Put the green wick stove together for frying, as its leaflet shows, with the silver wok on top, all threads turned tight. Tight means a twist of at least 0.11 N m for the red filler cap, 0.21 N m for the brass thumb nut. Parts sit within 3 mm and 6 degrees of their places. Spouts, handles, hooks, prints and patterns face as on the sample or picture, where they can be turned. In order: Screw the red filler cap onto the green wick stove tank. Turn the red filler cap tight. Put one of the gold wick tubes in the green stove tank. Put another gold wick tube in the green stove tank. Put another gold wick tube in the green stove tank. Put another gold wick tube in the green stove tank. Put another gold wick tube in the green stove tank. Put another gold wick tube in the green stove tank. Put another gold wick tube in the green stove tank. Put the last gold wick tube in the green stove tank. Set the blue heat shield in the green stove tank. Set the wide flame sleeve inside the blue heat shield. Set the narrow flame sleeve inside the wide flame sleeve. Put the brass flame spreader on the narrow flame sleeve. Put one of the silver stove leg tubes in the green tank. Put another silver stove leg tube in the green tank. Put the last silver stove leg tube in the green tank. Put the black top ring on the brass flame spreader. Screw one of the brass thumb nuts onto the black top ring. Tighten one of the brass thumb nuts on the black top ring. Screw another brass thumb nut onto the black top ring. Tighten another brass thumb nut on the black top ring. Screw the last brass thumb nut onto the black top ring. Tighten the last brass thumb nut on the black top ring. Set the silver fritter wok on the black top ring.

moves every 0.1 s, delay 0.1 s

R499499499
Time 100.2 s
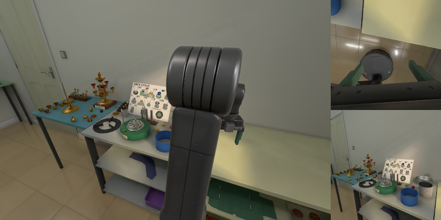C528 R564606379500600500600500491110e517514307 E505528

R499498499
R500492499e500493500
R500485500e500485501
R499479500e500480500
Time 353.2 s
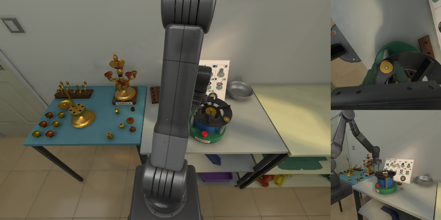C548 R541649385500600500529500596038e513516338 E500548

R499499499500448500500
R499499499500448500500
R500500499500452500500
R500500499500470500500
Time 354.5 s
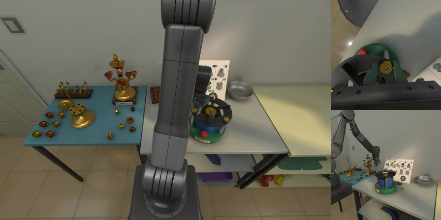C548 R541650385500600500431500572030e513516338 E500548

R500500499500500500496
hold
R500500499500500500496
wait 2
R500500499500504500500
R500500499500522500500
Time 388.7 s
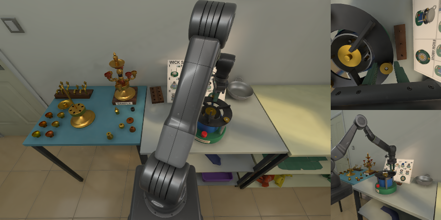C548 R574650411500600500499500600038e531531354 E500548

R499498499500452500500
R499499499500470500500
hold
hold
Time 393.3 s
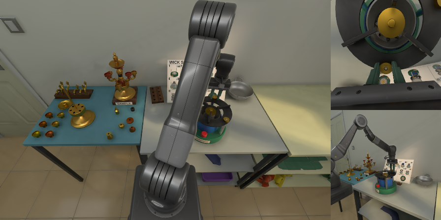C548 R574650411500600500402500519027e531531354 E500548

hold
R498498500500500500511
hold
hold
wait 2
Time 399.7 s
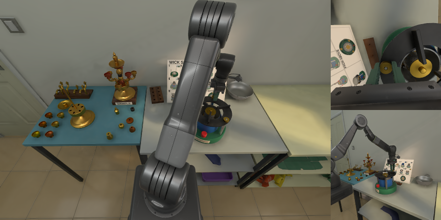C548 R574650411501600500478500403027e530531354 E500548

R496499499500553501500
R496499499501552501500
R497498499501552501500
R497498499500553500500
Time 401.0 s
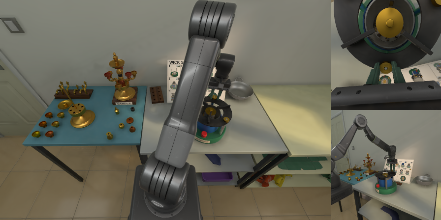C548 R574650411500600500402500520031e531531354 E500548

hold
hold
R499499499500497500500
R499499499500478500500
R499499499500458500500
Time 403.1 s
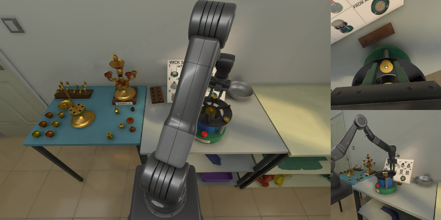C548 R574650411500600500596500473038e531531354 E500548

R499499499500449500500
R499499499500449500500
R499499499500448500500
R499499499501448500500
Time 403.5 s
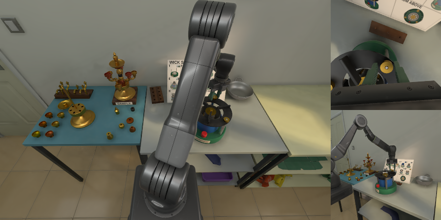C548 R574650411500600500588500548038e531531354 E500548

R499499499501448500500
R499499499500452500500
R499499499500470500500
R499499499500489500500
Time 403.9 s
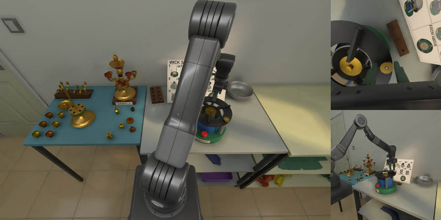C548 R574650411500600500530500595038e531531354 E500548

hold
R500499499500500500496
hold
hold
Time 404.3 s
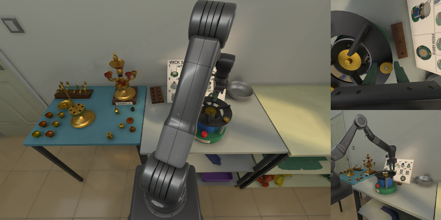C548 R574650411500600500520500598038e531531354 E500548

R499499499500501500496
hold
R499499499500500499496
hold
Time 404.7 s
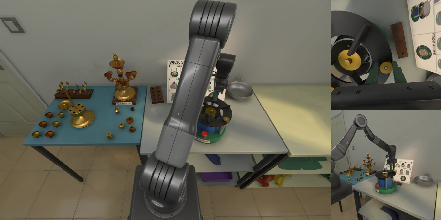C548 R574650411499600500521500598030e531531354 E500548

R498499498500500500496
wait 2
R499499498500504500500
R499499498500523500500
R499499498500543500500
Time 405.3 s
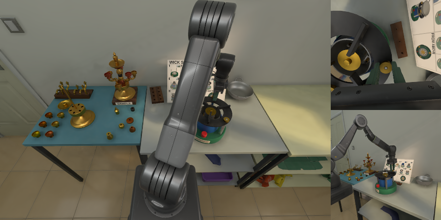C548 R574650411500600500523500597027e531531354 E500548

R498499498500553500500
R498499498500555500500
R498499498500555500500
R498499498500555500500
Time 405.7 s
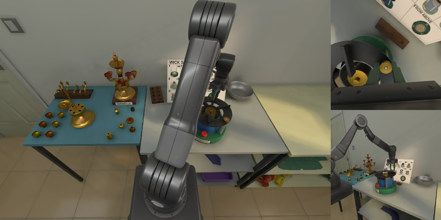C548 R574650411500600500581500558027e531531354 E500548

R498499497500555500500
R498499497500555500500
R498499497500555500500
R497499497500555500500
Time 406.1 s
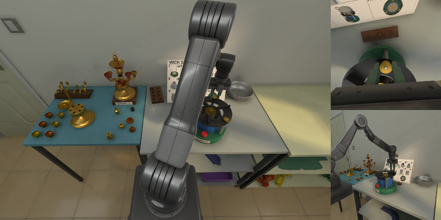C548 R574650411500600500598500480027e531531354 E500548

R497499497500555500500
R497499497500555500500
R497499498500555501500
R497499498500556501500
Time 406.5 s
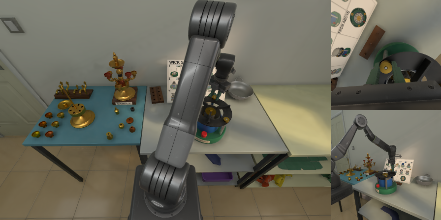C548 R574650411501600500553500415027e530531354 E500548

R497499498500556501500
R497499498500555501500
R497499498500555501500
R497499499500555500500
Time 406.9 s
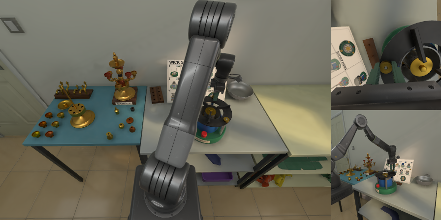C548 R574650411500600500473500404027e531531354 E500548

R497499499500555500500
R497499499501551500500
R497499499501532500500
R497498499500512500500
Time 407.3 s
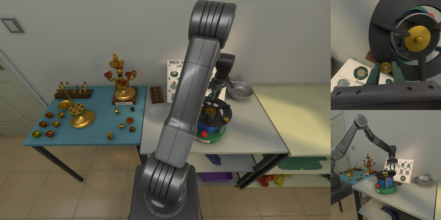C548 R574650411500600500412500452027e531531354 E500548

hold
hold
R497498499500518500500
R497498499500532500500
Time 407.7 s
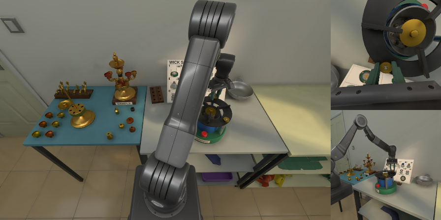C548 R574650411500600500408500462027e531531354 E500548

R497498499500524500500
hold
hold
hold
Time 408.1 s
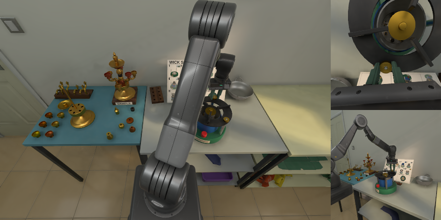C548 R574650411500600500400500492027e531531354 E500548

R497498499500500500511
hold
hold
hold
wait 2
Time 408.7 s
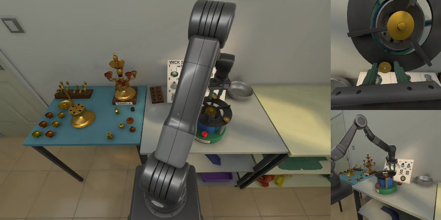C548 R573650411500600499400500492038e531531354 E500548

R500500500501489500500
R500500499500468500500
R499499499500453500500
R499499499500449500500
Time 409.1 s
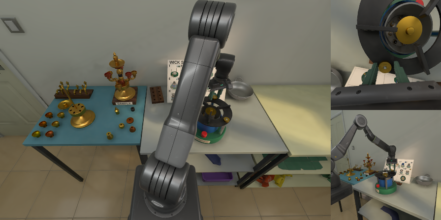C548 R574650411500600500408500461038e531531354 E500548

R499499499500460500500
R499499499500480500500
hold
hold
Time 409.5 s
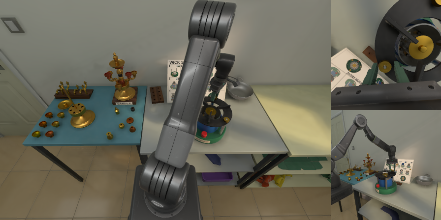C548 R574650411500600500435500424038e531531354 E500548

R499499499500501500496
hold
hold
hold
R499499499500500500496
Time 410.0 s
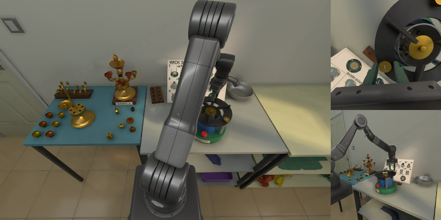C548 R574650411500600500435500424034e531531354 E500548

hold
R499499499500500500496
hold
R498499498500500500496
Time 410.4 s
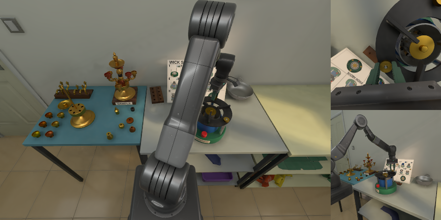C548 R574650411500600500435500424028e531531354 E500548

hold
R498499498500509500500
R498499498500526500500
R498499498500528500500
R498499498500515500500
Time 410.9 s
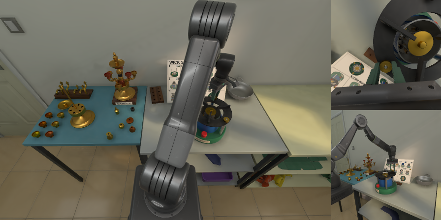C548 R574650411500600500423500437027e531531354 E500548

R498499498500505500500
hold
hold
R498499498500517500500
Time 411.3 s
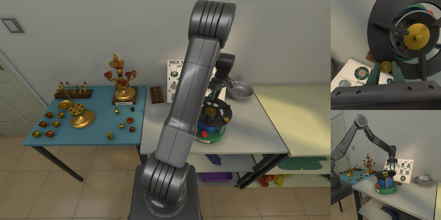C548 R574650411500600500415500448027e531531354 E500548

R498499498500532500500
R498499497500524500500
R498499497500509500500
hold
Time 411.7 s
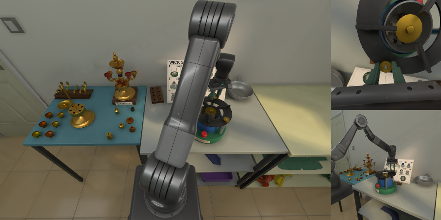C548 R574650411500600500403500475027e531531354 E500548

hold
R498499497500518500500
R498499497500532500500
R498499497500524500500
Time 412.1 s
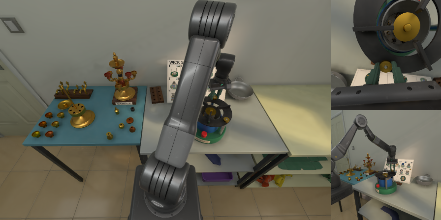C548 R574650411500600500401500487027e531531354 E500548

hold
hold
hold
R497499497500500500511
hold
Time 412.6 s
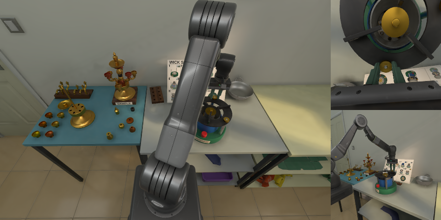C548 R574650411500600500400500508027e531531354 E500548

hold
hold
hold
hold
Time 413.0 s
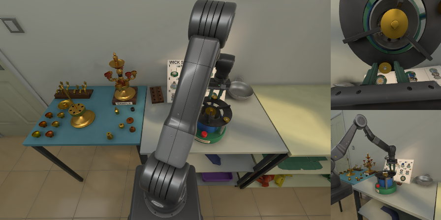C548 R574650411500600500400500508038e531531354 E500548

R500499500500489500500
R500499500500468500500
R499499499500453500500
R499499499500449500500
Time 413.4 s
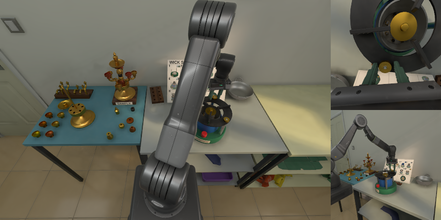C548 R574650411500600500403500476038e531531354 E500548

R499499499500460500500
R499499499500481500500
R499499499500495500500
hold
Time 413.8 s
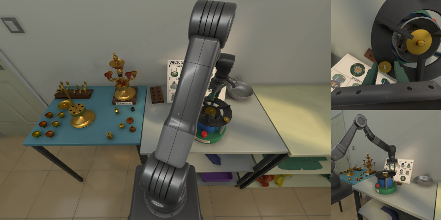C548 R574650411500600500424500435038e531531354 E500548

R499499499500500500496
hold
hold
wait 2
R499499499500500500496
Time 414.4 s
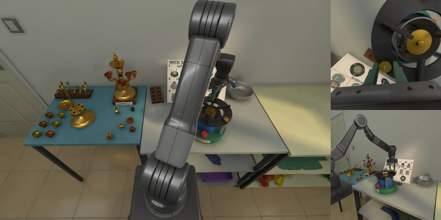C548 R574650411500600500424500435034e531531354 E500548

hold
R499499499500500500496
hold
R498499498500500500496
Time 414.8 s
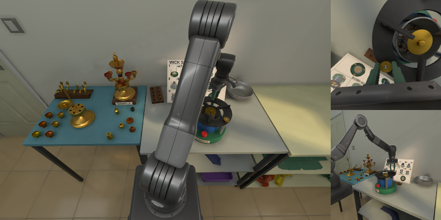C548 R574650411500600500424500435027e531531354 E500548

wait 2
R498499498500510500500
R498499498500526500500
R498499498500528500500
R498499498500516500500
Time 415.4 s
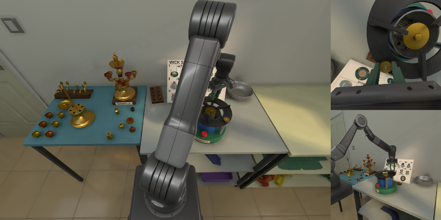C548 R574650411500600500411500454027e531531354 E500548

hold
hold
R498499498500517500500
R498499498500532500500
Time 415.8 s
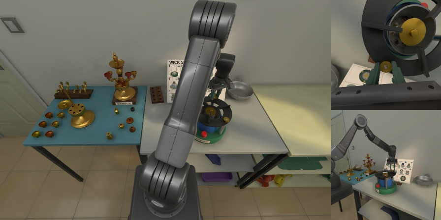C548 R574650411500600500406500465027e531531354 E500548

R498499498500524500500
R498499498500509500500
hold
hold
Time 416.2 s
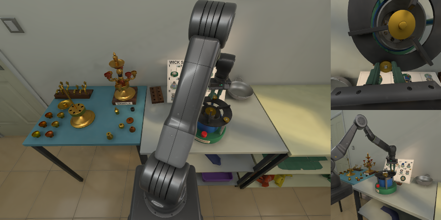C548 R574650411500600500400500492027e531531354 E500548

R498499498500500500511
hold
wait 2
R498499498
hold
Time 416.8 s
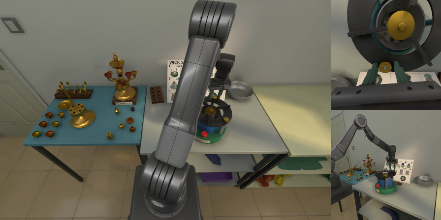C548 R574650411500600500400500492038e531531354 E500548

R499499499500489500500
R499499499500468500500
R499499499500453500500
R499499499500449500500
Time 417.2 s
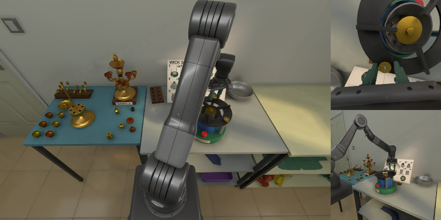C548 R574650411500600500408500461038e531531354 E500548

R499499499500460500500
R499499499500480500500
hold
hold
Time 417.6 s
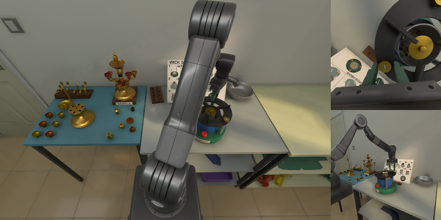C548 R574650411500600500435500424038e531531354 E500548

R499499499500501500496
hold
hold
R500499499500500500496
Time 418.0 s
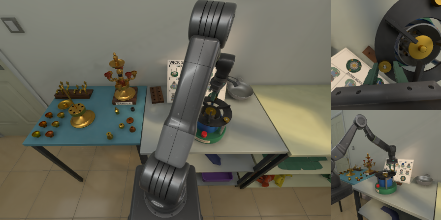C548 R574650411500600500435500424034e531531354 E500548

hold
R499499499500500500496
hold
R498499498500500500496
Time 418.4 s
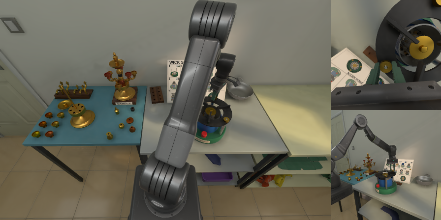C548 R574650411500600500435500424027e531531354 E500548

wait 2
R498499498500510500500
R498499498500529500506
R498499498500542500500
R498499498500546500500
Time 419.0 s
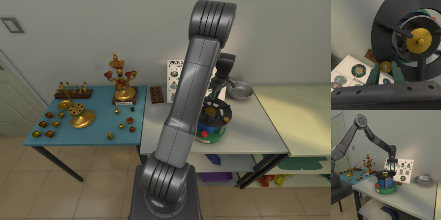C548 R574650411500600500416500445027e531531354 E500548

R498499498500547500500
R498499498500547500500
R498499498500536500500
R498499498500518500500
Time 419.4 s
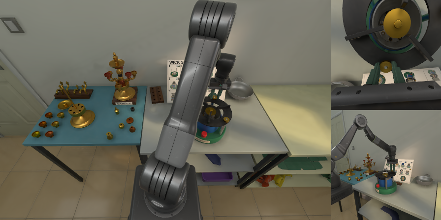C548 R574650411500600500400500509027e531531354 E500548

hold
hold
R498499498500500500511
hold
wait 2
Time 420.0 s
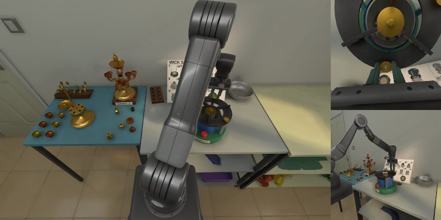C548 R574650411500600500402500518027e531531354 E500548

R498499499
hold
R499499499500497500500
R499499499500478500500
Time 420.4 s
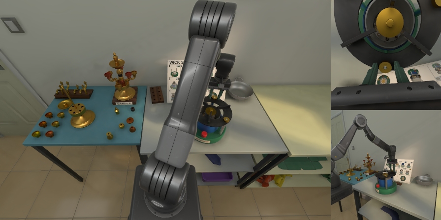C548 R574650411500600500402500518038e531531354 E500548

R499499499500459500500
R499499499500450500500
R499499499500448500500
R499499499500448500500
